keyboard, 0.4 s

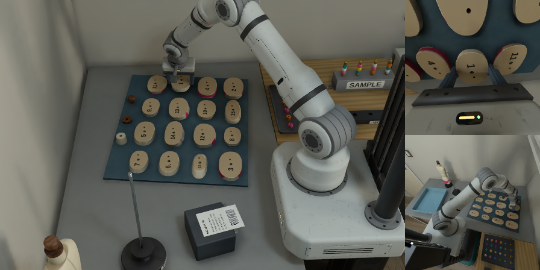R -83 1105 1423, 3 94 34, -100 0 7, 71. Base. Camera 1153, 0 70 72, 100 0 0

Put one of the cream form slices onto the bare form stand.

> a11 r36 s80 e5 x12
